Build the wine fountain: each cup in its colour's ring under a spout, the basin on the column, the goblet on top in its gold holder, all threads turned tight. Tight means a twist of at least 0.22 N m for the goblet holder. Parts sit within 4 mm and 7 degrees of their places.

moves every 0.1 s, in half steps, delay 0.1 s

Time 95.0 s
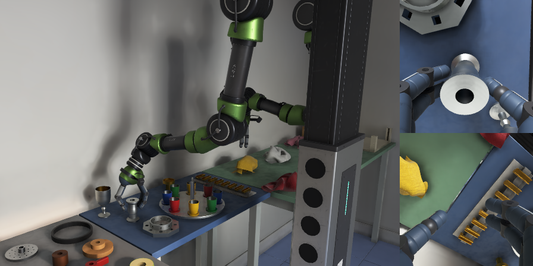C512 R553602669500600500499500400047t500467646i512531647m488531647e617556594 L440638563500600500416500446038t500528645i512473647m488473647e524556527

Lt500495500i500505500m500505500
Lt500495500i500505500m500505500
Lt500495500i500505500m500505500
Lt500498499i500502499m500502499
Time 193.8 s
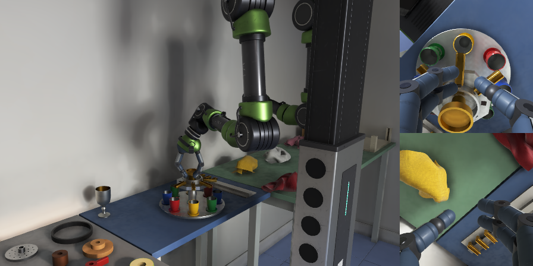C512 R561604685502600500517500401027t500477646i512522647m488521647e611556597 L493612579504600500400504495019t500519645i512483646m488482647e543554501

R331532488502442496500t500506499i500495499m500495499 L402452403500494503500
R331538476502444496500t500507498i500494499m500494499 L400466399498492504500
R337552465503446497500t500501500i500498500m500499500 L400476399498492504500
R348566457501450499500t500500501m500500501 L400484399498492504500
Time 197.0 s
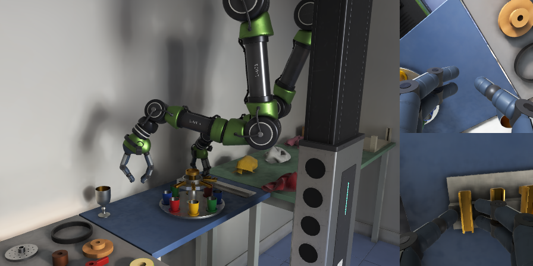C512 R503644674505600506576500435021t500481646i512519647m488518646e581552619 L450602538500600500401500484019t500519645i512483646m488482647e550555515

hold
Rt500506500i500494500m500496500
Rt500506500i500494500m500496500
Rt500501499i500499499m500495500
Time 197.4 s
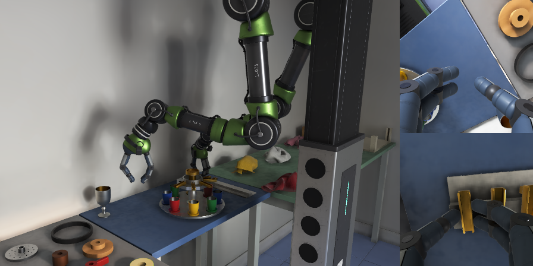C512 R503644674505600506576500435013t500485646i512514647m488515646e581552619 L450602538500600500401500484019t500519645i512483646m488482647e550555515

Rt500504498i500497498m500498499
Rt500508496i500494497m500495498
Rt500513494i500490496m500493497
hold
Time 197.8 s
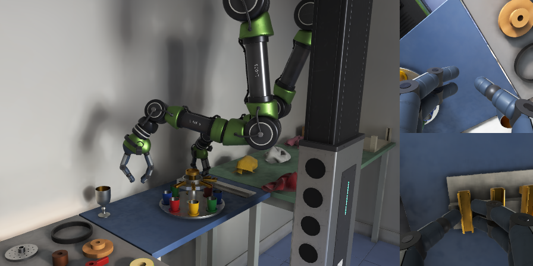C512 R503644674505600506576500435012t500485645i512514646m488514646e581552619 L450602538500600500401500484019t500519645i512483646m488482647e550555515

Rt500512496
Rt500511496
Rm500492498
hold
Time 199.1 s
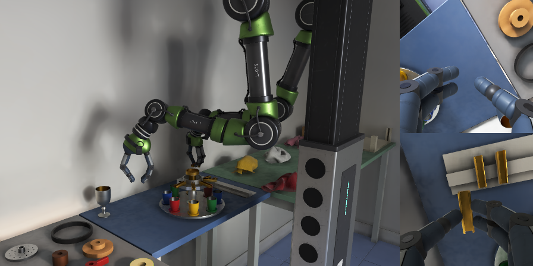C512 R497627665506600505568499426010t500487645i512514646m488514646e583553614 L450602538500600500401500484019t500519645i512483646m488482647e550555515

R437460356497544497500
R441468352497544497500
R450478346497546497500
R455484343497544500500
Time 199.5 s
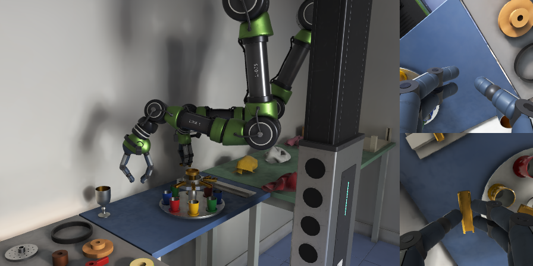C512 R486619641508600502547498412010t500487645i512514646m488514646e574551609 L450602538500600500401500484019t500519645i512483646m488482647e550555515

R464490346497544500500
R472494352497542497500
R482500368497536497500
R491502389497530497500
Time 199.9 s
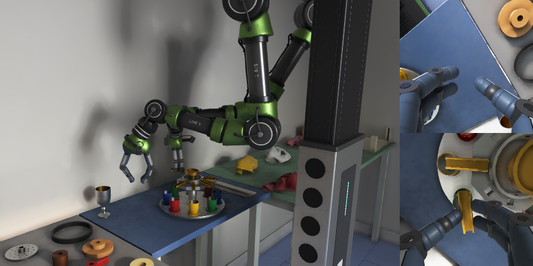C512 R478617611509600498520497402010t500487645i512514646m488514646e563546601 L450602538500600500401500484019t500519645i512483646m488482647e550555515

R500508422499522499500
R504508452499516499500t500510496m500491496
R505508476
hold
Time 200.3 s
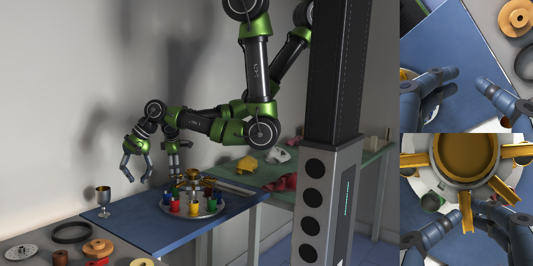C512 R477618598509600497507496400010t500487645i512514646m488514646e557542596 L450602538500600500401500484019t500519645i512483646m488482647e550555515

hold
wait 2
R501498501500502500500
R500498500
R500500500
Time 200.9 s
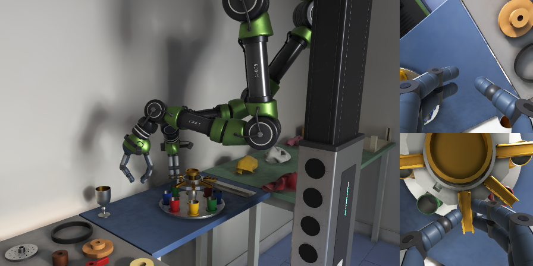C512 R477619597510599496506496400010t500487645i512514646m488514646e556541595 L450602538500600500401500484019t500519645i512483646m488482647e550555515

R500500500
R500502500
R503506500
R503510500
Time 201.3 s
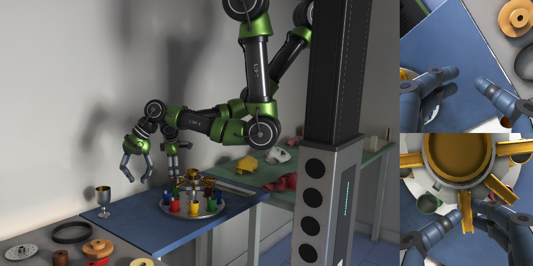C512 R477619597510599496505496400010t500487645i512514646m488514646e555541595 L450602538500600500401500484019t500519645i512483646m488482647e550555515

R503512500
R503512500
R503512500
R503512500
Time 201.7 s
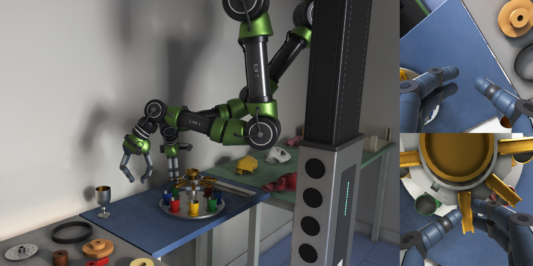C512 R477621597510599496505496400010t500487645i512514646m488514646e554540595 L450602538500600500401500484019t500519645i512483646m488482647e550555515

hold
hold
hold
Rt500508497i500492497m500492497
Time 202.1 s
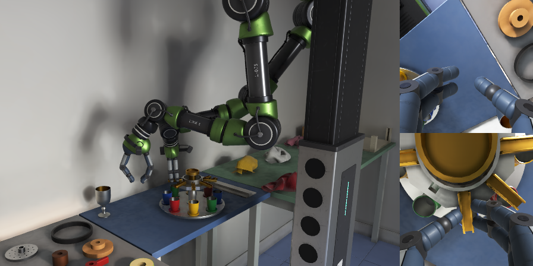C512 R477622597510599496505496400010t500487645i512513646m488514646e554540595 L450602538500600500401500484019t500519645i512483646m488482647e550555515

R503498500t500504499i500496499m500497499
Rt500499500i500501500m500501500
Rt500498500i500502500m500502500
Rt500497500i500503500m500503500
hold
Rm500501500
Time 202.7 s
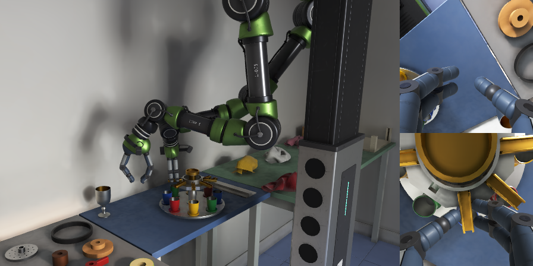C512 R477622597510599496505496400015t500484645i512516647m488516646e554540595 L450602538500600500401500484019t500519645i512483646m488482647e550555515

R503496500t500498500i500501500
R504486502i500501500
R504474507499506501500m500501500
R505474526494526506500
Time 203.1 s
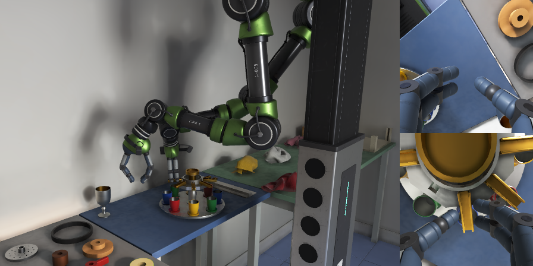C512 R477622597510599496505496400018t500482645i512517647m488517646e554540595 L450602538500600500401500484019t500519645i512483646m488482647e550555515

R505480548488550511500
R505490572485572517500
R508496589484588518500
R510502601485596519500
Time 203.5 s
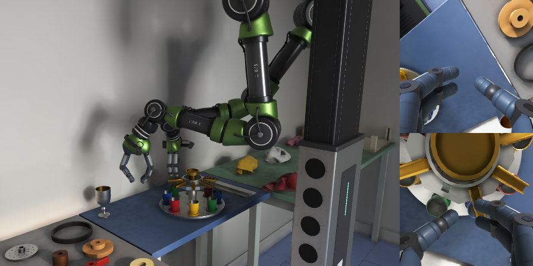C512 R477618604502599489481490402020t500481645i512518647m488518646e556542599 L450602538500600500401500484019t500519645i512483646m488482647e550555515

R513502606487598518500
R520506611490600515500
R529506614490600513500
R537510617493600510500
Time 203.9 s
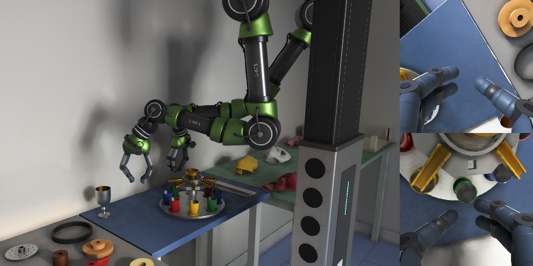C512 R478619622483598485432478430020t500481645i512518647m488518646e560544608 L450602538500600500401500484019t500519645i512483646m488482647e550555515

R548512617493600507500
R561518616494602503500
R570522613496602498500
R584528608495602491500
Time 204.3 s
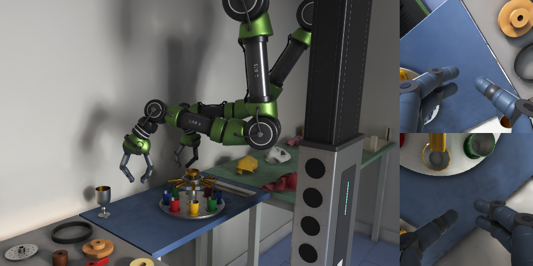C512 R484621640473596493407472475020t500481645i512518647m488518646e565546617 L450602538500600500401500484019t500519645i512483646m488482647e550555515

R595538597493598487500
R607548580492592480500
R610556558489580474500
R601556531486560471500
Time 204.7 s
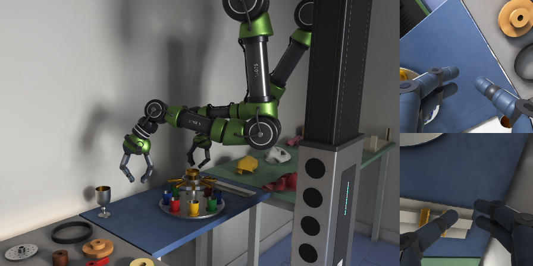C512 R501628660479598506411479540020t500481645i512518647m488518646e570547624 L450602538500600500401500484019t500519645i512483646m488482647e550555515

R583552506488540473500
R561540491489520477500
R540528487490508484500
R521512491
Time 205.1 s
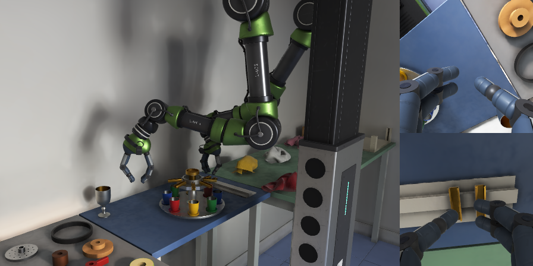C512 R516637663497600502424496565020t500481645i512518647m488518646e570546629 L450602538500600500401500484019t500519645i512483646m488482647e550555515

hold
hold
hold
R501500499
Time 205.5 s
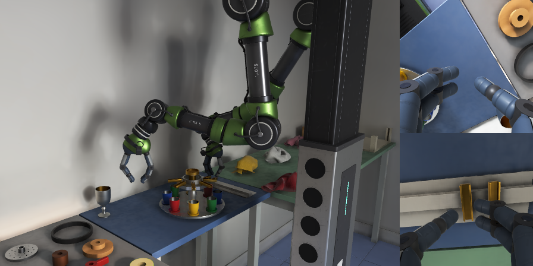C512 R519639662500600500425500566020t500481645i512518647m488518646e569545630 L450602538500600500401500484019t500519645i512483646m488482647e550555515

hold
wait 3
R501510501
R501522501
R501528501
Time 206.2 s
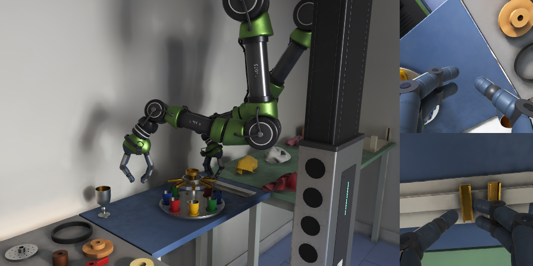C512 R519640662500600500425500566020t500481645i512518647m488518646e569545630 L450602538500600500401500484019t500519645i512483646m488482647e550555515

R501526501
hold
R501506499
hold
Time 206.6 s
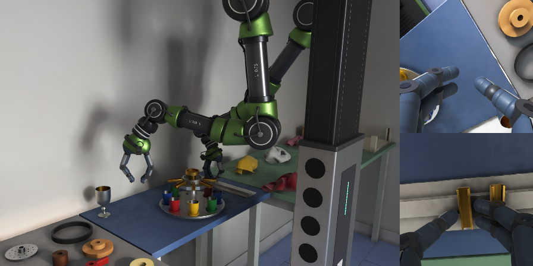C512 R519644663500600500425500566020t500481645i512517646m488518646e565542632 L450602538500600500401500484019t500519645i512483646m488482647e550555515

Rt500504500i500496500m500497500
Ri500495500m500496500
Rt500504500
Rt500504500i500495500m500496500
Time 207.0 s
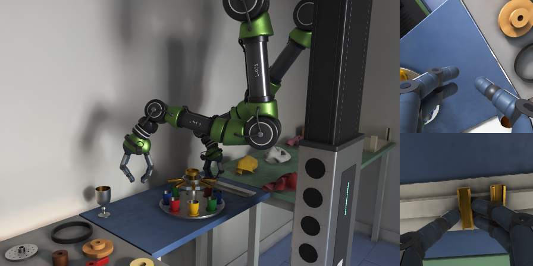C512 R519644662500600500425500566015t500484645i512515647m488516646e565542632 L450602538500600500401500484019t500519645i512483646m488482647e550555515

Rt500499500i500499500m500496500
Rt500502499i500498499m500499499
Rt500507497i500495498m500497498
Rt500511496i500492497m500494497
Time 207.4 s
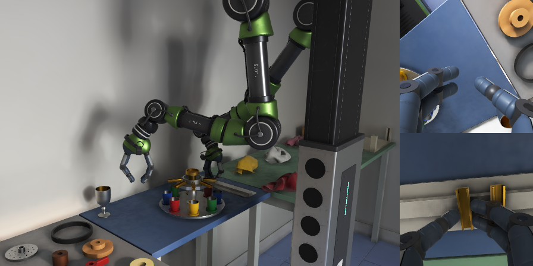C512 R519644662500600500425500566013t500484645i512513647m488514646e565542632 L450602538500600500401500484019t500519645i512483646m488482647e550555515

R503500500t500512495m500492497
Rt500510496i500491497
hold
hold
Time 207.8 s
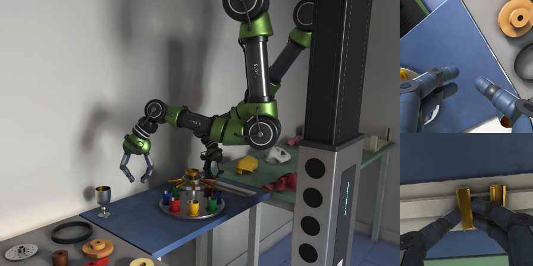C512 R519644662500600500425500566010t500486644i512513646m488514646e565542632 L450602538500600500401500484019t500519645i512483646m488482647e550555515

R501490499
R501480499500498500500
R501466499503494503500
R500454497507488507500
R499448493511480514500
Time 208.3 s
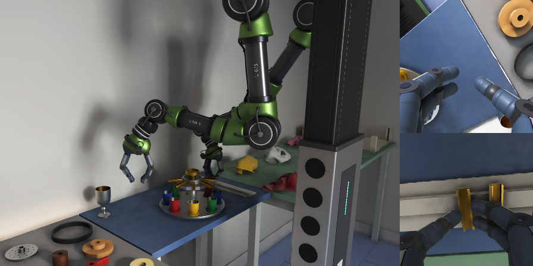C512 R519643662500600500424500565010t500486644i512513646m488514646e568544631 L450602538500600500401500484019t500519645i512483646m488482647e550555515

R495444489517474520500
R491446481521464525500
R486448474526456530500
R484450466535444536500
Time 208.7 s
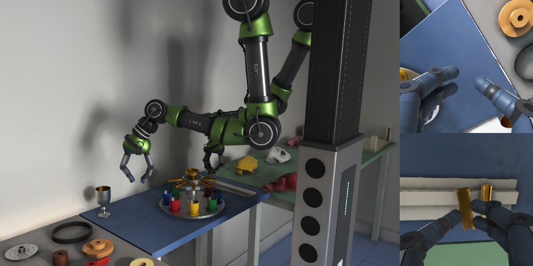C512 R518634662491599506417489555010t500486644i512513646m488514646e579551621 L450602538500600500401500484019t500519645i512483646m488482647e550555515

R480454459544434541500
R480458453553426541500
R480464447560422540500
R480470444566420534500
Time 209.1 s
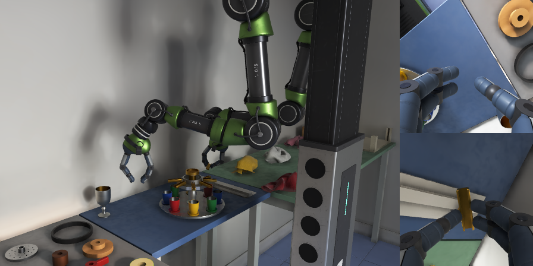C512 R514625656466592520410462519010t500486644i512513646m488514646e596556608 L450602538500600500401500484019t500519645i512483646m488482647e550555515

R480476442567418527500
R480480439570416516500
R482482435571416507500
R482484432568416493500
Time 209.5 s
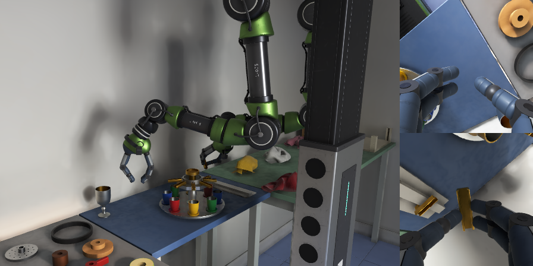C512 R509620645435571528427452452010t500486644i512513646m488514646e614556602 L450602538500600500401500484019t500519645i512483646m488482647e550555515

R485486432564416480500
R486488433559416466500
R489490433553416457500
R490492438544418447500
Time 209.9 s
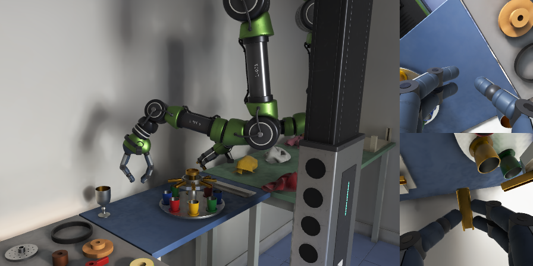C512 R506617633430568519461485409010t500486644i512513646m488514646e622556603 L450602538500600500401500484019t500519645i512483646m488482647e550555515

R493492440538418441500
R494494445530420436500
R496496446523422434500
R498498449516422435500t500509497i500490496
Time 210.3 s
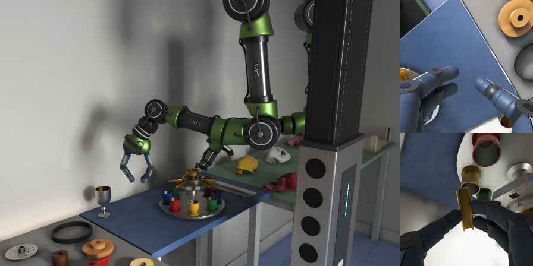C512 R504617623450586507510514401010t500486644i512513647m488514646e619556604 L450602538500600500401500484019t500519645i512483646m488482647e550555515

R503500451508424437500
R504502458506432442500
R504502466501442449500
R505504479499456462500
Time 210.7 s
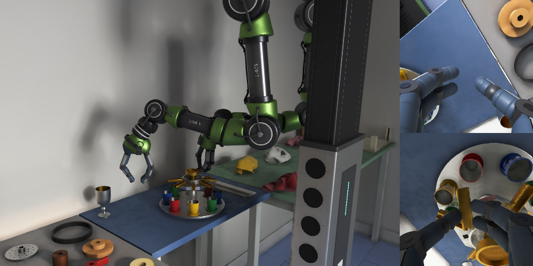C512 R504617615480598500551510415010t500486645i512513646m488514646e609557604 L450602538500600500401500484019t500519645i512483646m488482647e550555515

R504506490498470474500
R504504496499484487500
hold
R504500499499498499500
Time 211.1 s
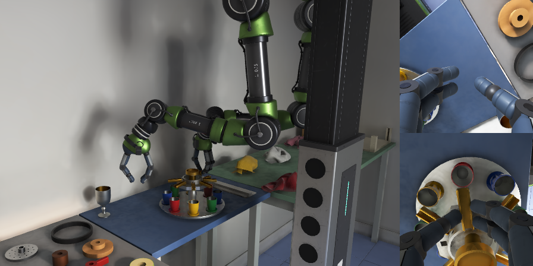C512 R505618611503600498572497431010t500486645i512513646m488514646e603557603 L450602538500600500401500484019t500519645i512483646m488482647e550555515

hold
hold
hold
R501500499
R501500499501500499500
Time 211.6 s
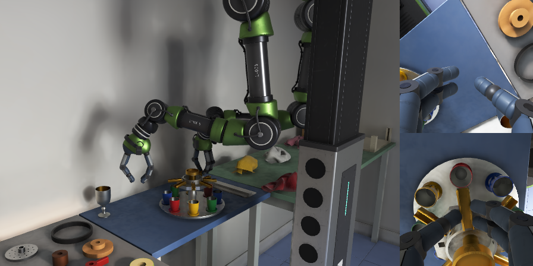C512 R506618611504600497573495432010t500486645i512513646m488514646e602557603 L450602538500600500401500484019t500519645i512483646m488482647e550555515

R501504499
R501508499
R501512499
R501512499
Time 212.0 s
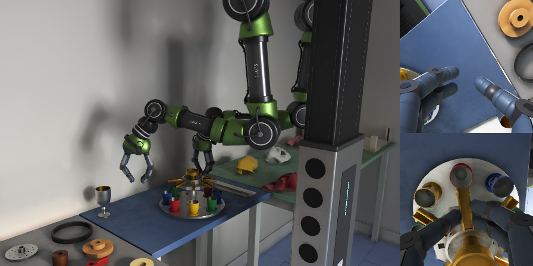C512 R505619611505600498573495432010t500486645i512513646m488514646e602557603 L450602538500600500401500484019t500519645i512483646m488482647e550555515

R503514500
R503514500
R503512500
hold
